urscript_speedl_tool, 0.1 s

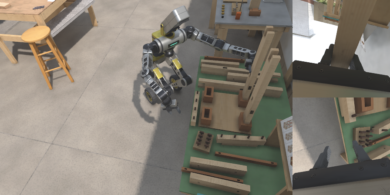R 94 1221 930, 40 91 0, 89 -39 -22, 59. L 703 1106 1178, -26 0 -97, 97 0 -26, 38. Base. Camera 1459, -7 74 66, 100 10 0

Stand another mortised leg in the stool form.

speedl(in_tool([0.000, 0.000, 0.000, 0.00, 0.00, 0.00]), a=5) # right
rq_move(118) # right
speedl(in_tool([0.000, 0.000, 0.000, 0.00, 0.00, 0.00]), a=5) # left
rq_move(190) # left
set_base([0.000, 0.000, 0.00])
